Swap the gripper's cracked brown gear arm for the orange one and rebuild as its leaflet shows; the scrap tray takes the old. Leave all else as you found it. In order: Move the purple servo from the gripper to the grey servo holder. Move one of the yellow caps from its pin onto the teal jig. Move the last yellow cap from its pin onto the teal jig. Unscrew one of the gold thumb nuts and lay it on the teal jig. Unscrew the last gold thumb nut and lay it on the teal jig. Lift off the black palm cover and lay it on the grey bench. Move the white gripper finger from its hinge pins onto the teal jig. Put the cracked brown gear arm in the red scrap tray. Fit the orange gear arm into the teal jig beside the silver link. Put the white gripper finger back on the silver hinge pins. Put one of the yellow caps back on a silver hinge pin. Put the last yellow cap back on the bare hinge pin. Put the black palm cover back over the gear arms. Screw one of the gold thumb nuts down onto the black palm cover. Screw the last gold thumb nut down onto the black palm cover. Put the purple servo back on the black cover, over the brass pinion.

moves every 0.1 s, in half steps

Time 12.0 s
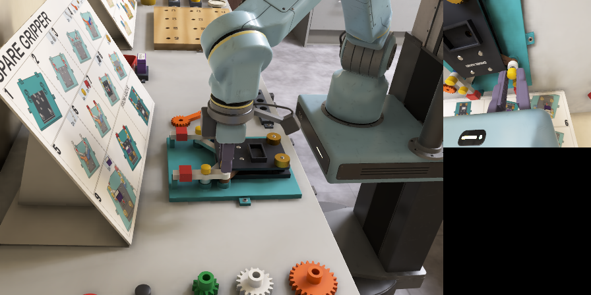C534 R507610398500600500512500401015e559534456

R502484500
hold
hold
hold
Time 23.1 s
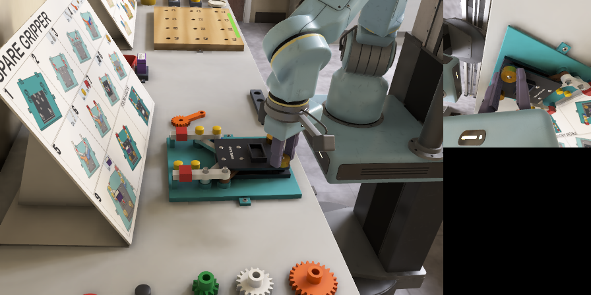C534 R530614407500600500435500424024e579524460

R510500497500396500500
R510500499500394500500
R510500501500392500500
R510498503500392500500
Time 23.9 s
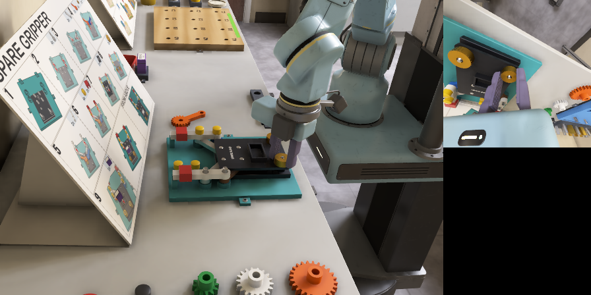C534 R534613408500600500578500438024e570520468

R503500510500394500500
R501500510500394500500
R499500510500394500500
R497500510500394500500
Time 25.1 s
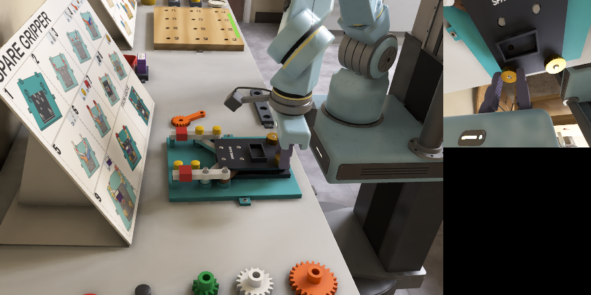C534 R532613413499600500496500600024e552521480

R496498498500462498500
hold
hold
hold
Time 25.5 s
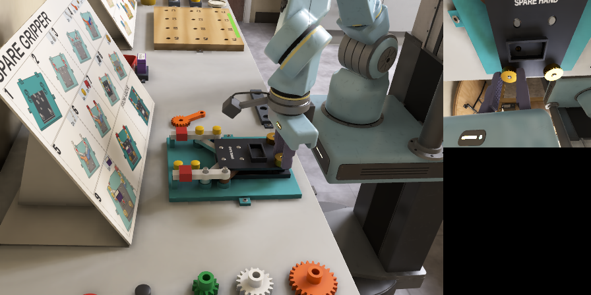C534 R531613412500600500473500596024e551522480

R500500500500500500510
R500500500500500500506
hold
hold
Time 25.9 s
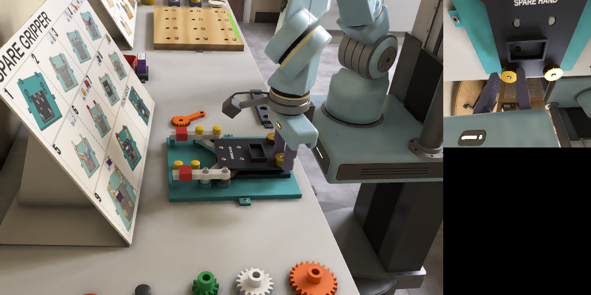C534 R531613413500600500473500596031e551522480

R500494500498508500500
R502486502498522500500
R504482504500546500500
R508490503502570500500
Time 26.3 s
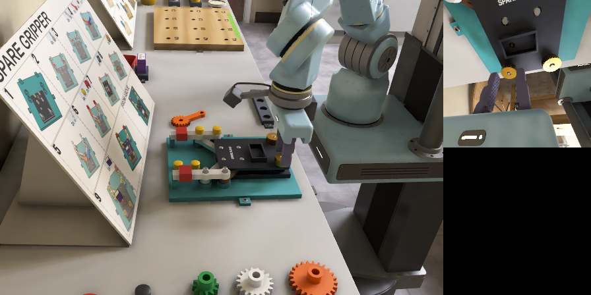C534 R531611413500600499497501600031e554520481

R510496501500588500500
R514500496500598500500
R513500494500604500500
R511500493500606500500
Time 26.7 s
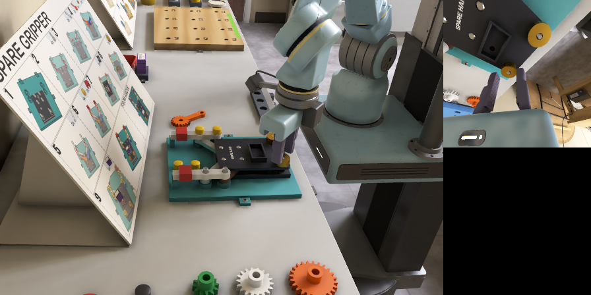C534 R534611412500600499566501575031e559519478

R509500491500604500500
R507500487502604500500
R505500487502604500500
R503500488500604500500
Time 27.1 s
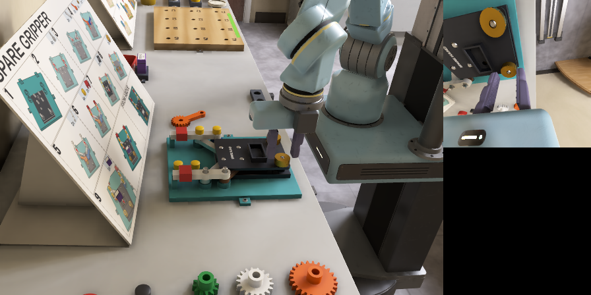C534 R535611410500600500600500506031e565519474

R499500488500604500500e527502475
R496500486500604500500
R494500487500606500500
R493500489502606500500
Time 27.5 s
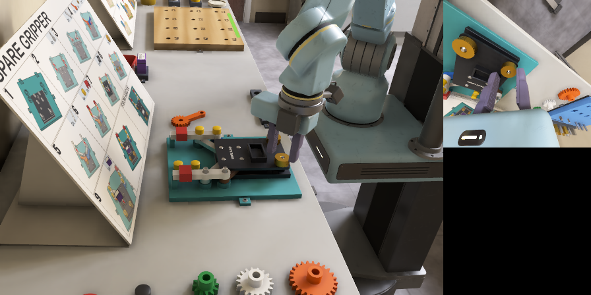C534 R535610407500600499581500441031e570519469

R491500491502604500500
R489500493500604500500
R487502495500604500500
R486500498500602500500
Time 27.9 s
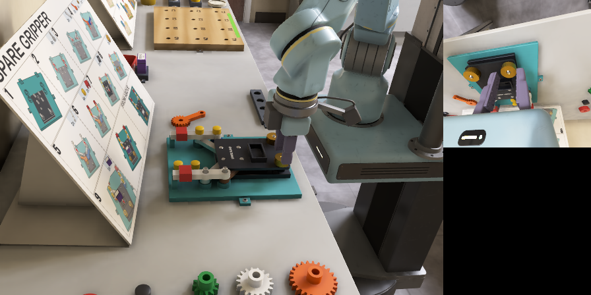C534 R532611406500600500506500400031e573521465

R486500500500604500500
R486500504500604500500
R489502505500604500500
R489500509500604500500
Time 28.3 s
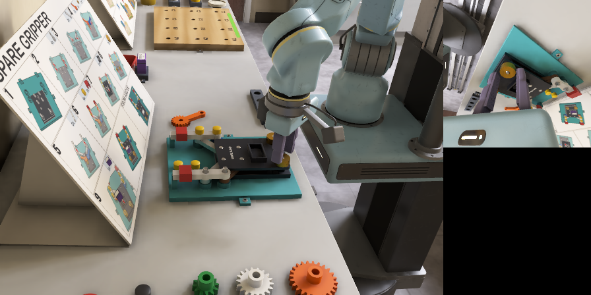C534 R529611407500600500434500425031e577523461

R491500511500604500500
R493500511500606500500e530510482
R495500513500604500500e532510480
R500500514500604500500
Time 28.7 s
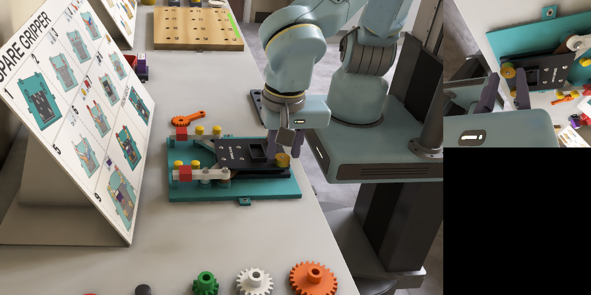C534 R528611409500600500400500494031e583524458

R502500514500602500500
R503502512500598500500
R503506510500580500500
R503514508500558500500
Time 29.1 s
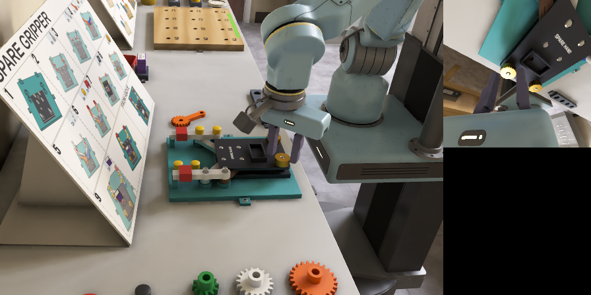C534 R529611412500600500418500557031e590526454

R502516504500532500486
R504508498500514500500
hold
hold
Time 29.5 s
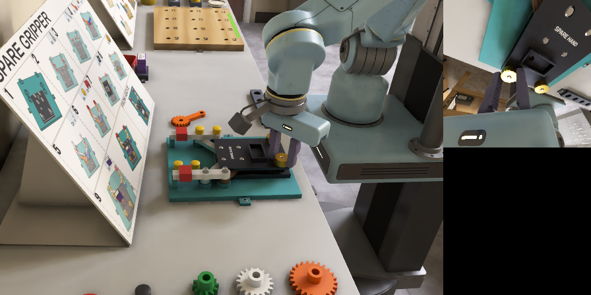C534 R529613412500600500424500565025e591528452

R500500498500484500500
R498500496500460500500
R497500494500434500500
R497500492500410500500
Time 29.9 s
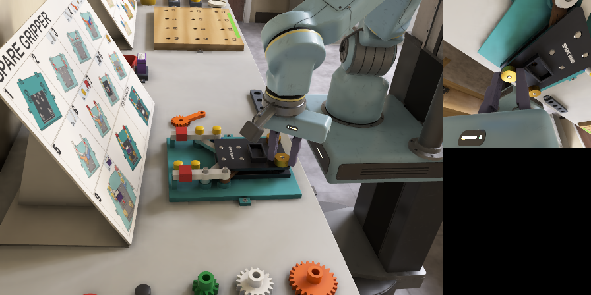C534 R529613410500600500406500534025e589526454

R497500490500398500500
R499500490500392500500
R503500490500392500500
R503500492500394500500
